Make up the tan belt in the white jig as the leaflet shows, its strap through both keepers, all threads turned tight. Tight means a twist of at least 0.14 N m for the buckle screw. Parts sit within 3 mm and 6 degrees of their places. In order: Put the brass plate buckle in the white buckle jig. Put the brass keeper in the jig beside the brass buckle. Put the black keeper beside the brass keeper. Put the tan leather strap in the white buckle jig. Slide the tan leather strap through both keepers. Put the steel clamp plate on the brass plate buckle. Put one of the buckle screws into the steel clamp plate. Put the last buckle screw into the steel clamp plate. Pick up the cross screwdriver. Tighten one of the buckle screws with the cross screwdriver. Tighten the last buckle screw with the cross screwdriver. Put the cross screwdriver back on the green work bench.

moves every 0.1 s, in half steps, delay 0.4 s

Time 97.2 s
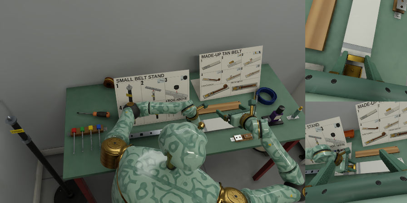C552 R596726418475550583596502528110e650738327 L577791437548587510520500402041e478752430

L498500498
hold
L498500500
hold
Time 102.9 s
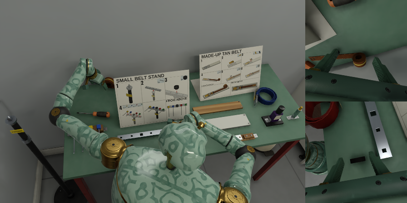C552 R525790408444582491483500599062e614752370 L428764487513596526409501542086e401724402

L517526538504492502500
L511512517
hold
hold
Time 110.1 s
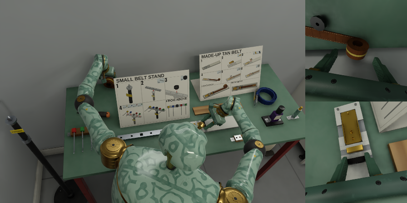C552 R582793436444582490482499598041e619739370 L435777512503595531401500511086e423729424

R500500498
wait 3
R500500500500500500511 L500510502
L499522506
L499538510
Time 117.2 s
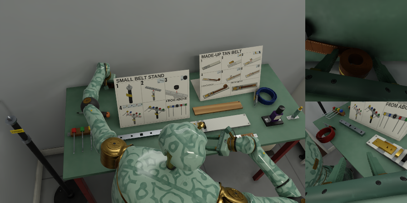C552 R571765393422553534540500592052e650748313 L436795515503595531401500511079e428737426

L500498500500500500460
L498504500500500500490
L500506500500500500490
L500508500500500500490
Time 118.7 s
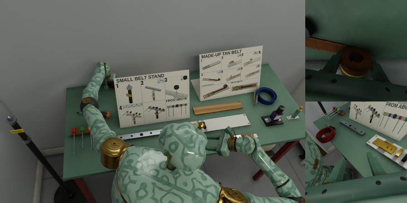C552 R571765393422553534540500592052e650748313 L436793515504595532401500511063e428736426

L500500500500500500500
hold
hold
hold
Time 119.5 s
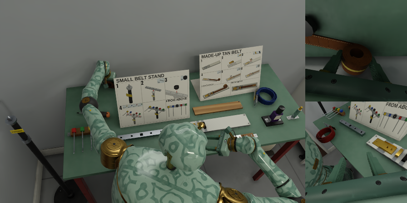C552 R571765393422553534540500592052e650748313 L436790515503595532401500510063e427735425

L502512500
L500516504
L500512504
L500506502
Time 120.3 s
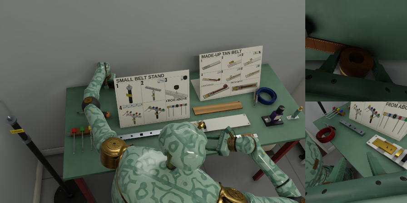C552 R571765393422553534540500592052e650748313 L436795516504595531401500510072e430737427

hold
L498500500500500500497
hold
L500498500500500500497
hold
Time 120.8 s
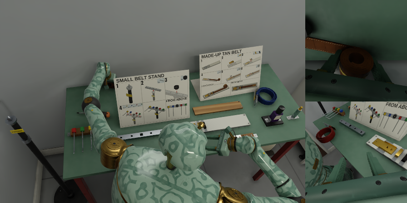C552 R571765393422553534540500592052e650748313 L436795516504595531401500510069e430737426

L500502498500500500497
hold
hold
hold
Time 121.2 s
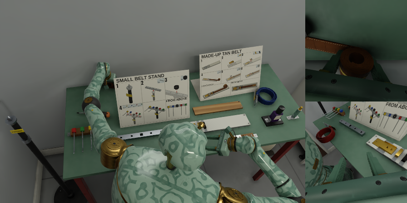C552 R571765393422553534540500592052e650748313 L435794516503595531401500510064e430737427

hold
L494506499498498500500
L486506497496494500500
L474506494496490502500
L465508491496486502500
L459508488494484501500
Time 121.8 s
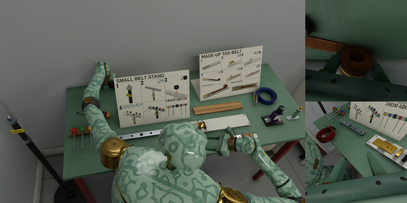C552 R571765393422553534540500592052e650748313 L435794516503595532401500510064e429737426

L459508484494482501500
L463508483494484501500
L465508481494486501500
L471506484496490500500
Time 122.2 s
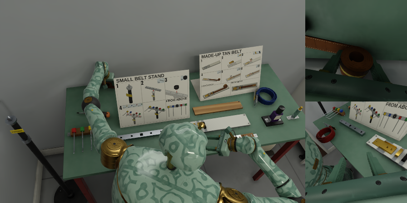C552 R571765393422553534540500592052e650748313 L432794515502595530400500504064e429736426

L479506488496494500500
L487508493
L494508497498498502500
L496508498
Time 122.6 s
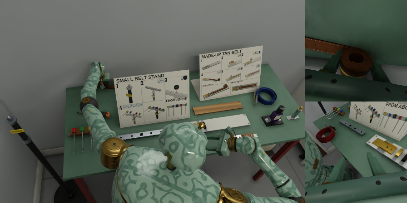C552 R571765393422553534540500592052e650748313 L424794512498597526400500492064e427736425

hold
hold
L492508495498498502500
L485508491498496502500
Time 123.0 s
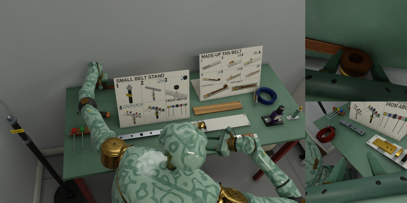C552 R571765393422553534540500592052e650748313 L422794510498597525401501489064e426735425

L475506484496492500500
L468506479494490499500
L460508473492488499500
L457508468492488501500
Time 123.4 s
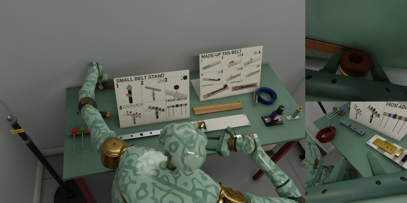C552 R571765393422553534540500592052e650748313 L422794510498597524401501489064e426735425

L455506466492488501500
L457506464492488499500
L457508462492488499500
L461508465492490499500
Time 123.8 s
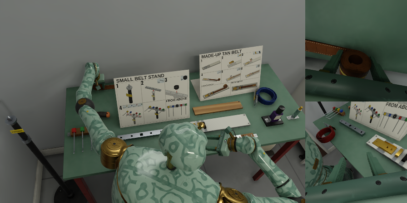C552 R571765393422553534540500592052e650748313 L415794505497598520402501481064e421735422

L463506465492490497500
L468506469492492497500
L476506476494494499500
L483508485
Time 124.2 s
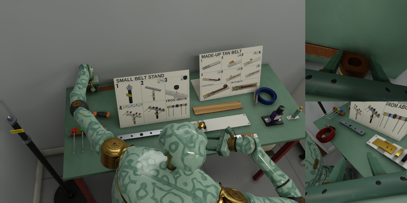C552 R571765393422553534540500592052e650748313 L408794499496599516403500474064e417734418

L491508491
L498502496498500500497
hold
L500498500500500500497
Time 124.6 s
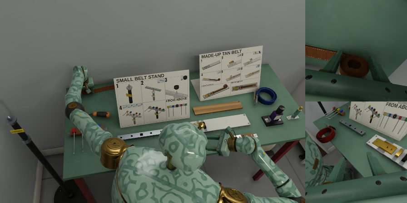C552 R571765393422553534540500592052e650748313 L401794493497599512405501468061e412733415

hold
L500498500500500500497
L500498498
L500500498500500500497
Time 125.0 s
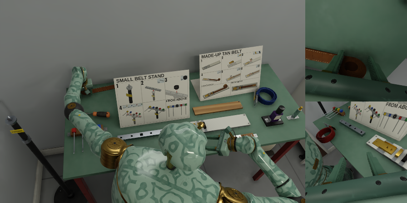C552 R571765393422553534540500592052e650748313 L400795492497599511405500468055e412733415

hold
L500498500500500500497
hold
L500498498500500500497
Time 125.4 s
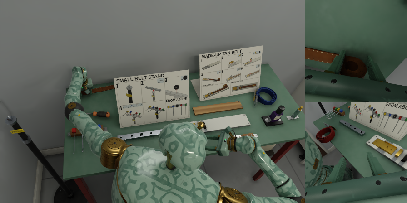C552 R571765393422553534540500592052e650748313 L400795492497599511405500468052e412733415

hold
L500500500500500500497
L500500500
L500498500500500500497
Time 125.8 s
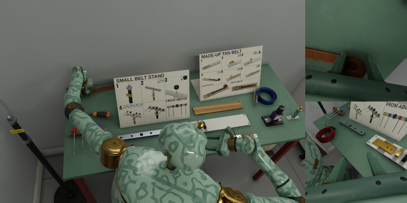C552 R571765393422553534540500592052e650748313 L400795492497599511405500468043e412733415

hold
L500500498500500500497
hold
L498500500500500500497
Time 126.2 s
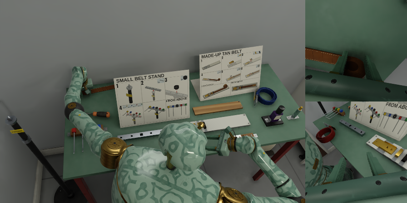C552 R571765393422553534540500592052e650748313 L400795492497599511405500468037e412733415

L500498500
L500498500500500500497
hold
L500500498500500500497
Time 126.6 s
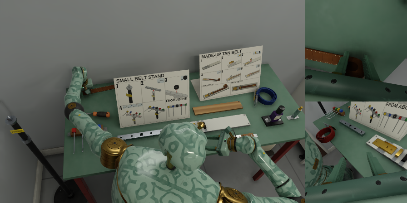C552 R571765393422553534540500592052e650748313 L400795492496599511405500468031e412733415

hold
L500498498500500500497
L500498500
L500498500500500500497
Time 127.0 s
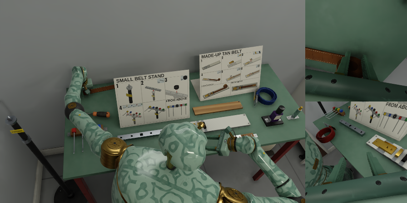C552 R571765393422553534540500592052e650748313 L400795492497599511405500468028e412733415

hold
L498500498500500500497
hold
L500500500502500500497
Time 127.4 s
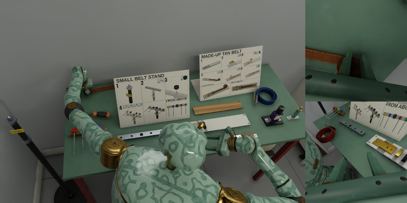C552 R571765393422553534540500592052e650748313 L400795492497599511405500468019e412733415

hold
L500498500500500500497
hold
L500498498500500500497
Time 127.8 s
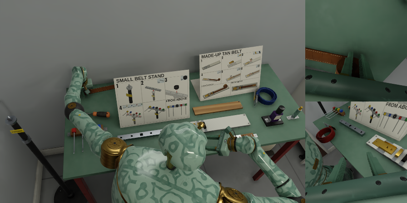C552 R571765393422553534540500592052e650748313 L400795492496599511405500468013e412733415

hold
L500500498500500500497
L500500500500500500540
L500498500500500500540
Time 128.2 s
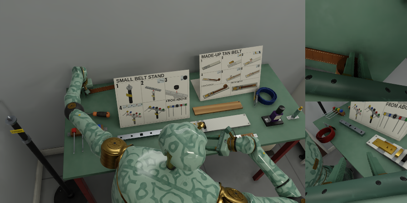C552 R571765393422553534540500592052e650748313 L400795492496599511405500468010e412733415

L500498500500500500540
L500498500500500500540
L500500500500500500540
hold
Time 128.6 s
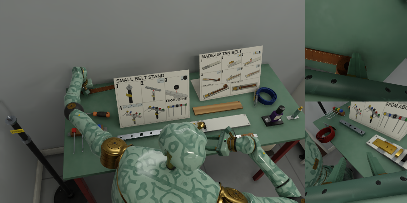C552 R571765393422553534540500592052e650748313 L400795492496599511405500468015e412733415

hold
L500498498
L500498504502500500500
L495498514504500500500
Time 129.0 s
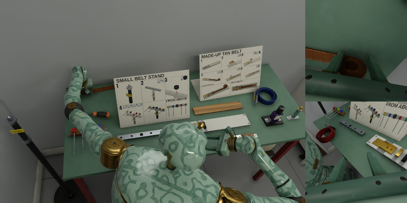C552 R571765393422553534540500592052e650748313 L400795492496599511405500468080e412733415

L494500524506502503500
L491500531510502503500
L491498533510500503500
L492498527508500503500
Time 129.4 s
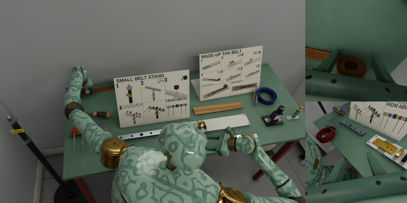C552 R571765393422553534540500592052e650748313 L400795493496599512405500468080e412733415

L494498520506500503500
L497498508504500502500
L498498502
hold
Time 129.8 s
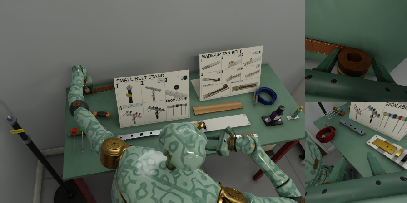C552 R571765393422553534540500592052e650748313 L398795499495598518405501469080e417734419

L500500500
hold
L500500498500502500492
L500498498
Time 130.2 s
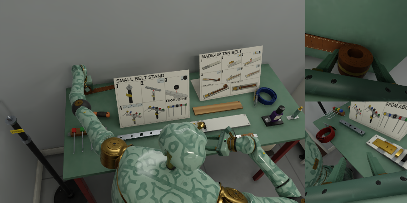C552 R571765393422553534540500592052e650748313 L398795501494598520405500469080e419735421

hold
L500498500500498500492
hold
L500500500500500500492
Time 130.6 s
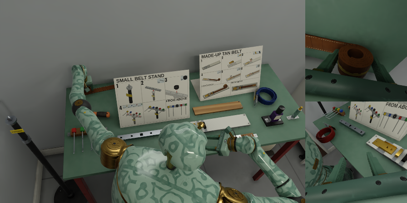C552 R571765393422553534540500592052e650748313 L398795501494598520405500470072e419735421

hold
hold
L496506498
L493506493
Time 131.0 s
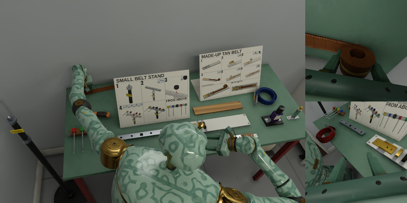C552 R571765393422553534540500592052e650748313 L398794501494598520405500469064e420734421

L481506486
L468506477
L460506473
L456506470
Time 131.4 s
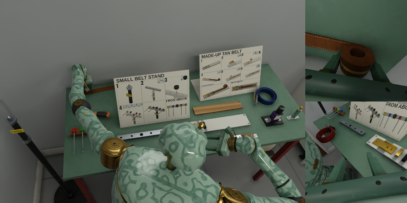C552 R571765393422553534540500592052e650748313 L398794501494598520405501469064e419734421

L456506470
L454506470
L454506470
L456506470
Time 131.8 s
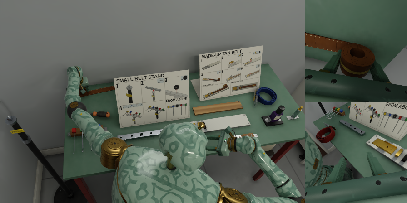C552 R571765393422553534540500592052e650748313 L392794497494598520405501469063e415734417

L462506473500502502500
L470506477500506502500
L477506486498508500500
L489506493498510500500
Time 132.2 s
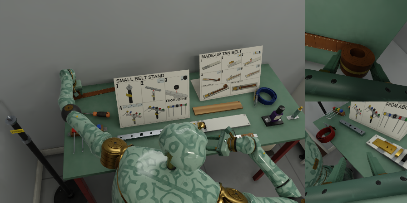C552 R571765393422553534540500592052e650748313 L383794491494598520405501469063e409733412

hold
L496508498500504502500
hold
hold
